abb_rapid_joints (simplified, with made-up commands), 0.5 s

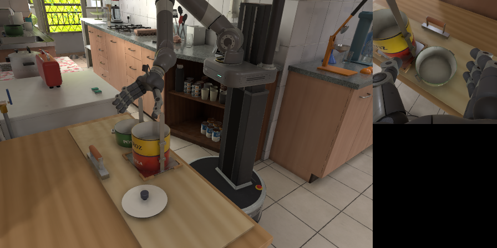R joints 46 48 56 136 1 -31 52, 602 170 133, 65 50 -58, 61 -79 0, 145, tips 0 -85 176, 30 83 179, 0 83 178, -30 83 178. Torso joints 791. Camera 861 1076 559, -42 -78 -46, -89 45 4
MoveAbsJ [46.4,48.3,55.9,135.5,0.9,-31.2,51.5], v10, fine, tool0;
g_MoveTo 145.1;
Set_thumb [0.0,-85.3,175.7];
Set_index [30.3,83.2,178.5];
Set_middle [0.0,83.1,178.1];
Set_ring [-30.3,82.7,178.2];
Set_torso [790.7];

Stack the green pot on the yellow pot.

MoveAbsJ [45.0,47.5,54.5,136.8,4.7,-35.3,53.3], v20, fine, tool0;
g_MoveTo 145.2;
Set_thumb [0.0,-85.2,175.8];
Set_index [30.3,82.7,178.7];
Set_middle [0.0,83.0,178.2];
Set_ring [-30.3,82.6,178.3];
